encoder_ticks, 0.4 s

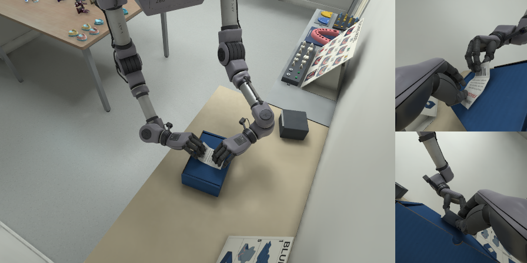R joints -7 -3 64 -55 52 41, 455 -84 105, 64 54 -55, 42 35 84, 0, tips 15 42 123, 21 52 125, 5 53 124, -11 47 120, -29 49 110. L joints 27 -9 54 65 -77 -96, 515 -42 97, 5 -57 -82, -7 82 -57, 10, tips 17 -38 123, 22 -63 125, 5 -62 125, -12 -63 121, -32 -64 109. Torso joints 651. Base. Camera 928 -381 944, -53 31 -79, 47 88 3
1963,2017,2777,1420,2639,2517,0,15,42,123,21,52,125,5,53,124,-11,47,120,-29,49,110,2355,1946,2658,2791,1166,960,10,17,-38,123,22,-63,125,5,-62,125,-12,-63,121,-32,-64,109,651,0,0,2048

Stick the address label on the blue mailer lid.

1961,2016,2780,1418,2638,2519,0,14,42,123,21,51,125,5,52,124,-11,46,120,-29,49,110,2352,1946,2647,2791,1173,949,42,9,-5,125,22,-63,125,5,-63,125,-13,-64,121,-31,-65,109,650,0,0,2048
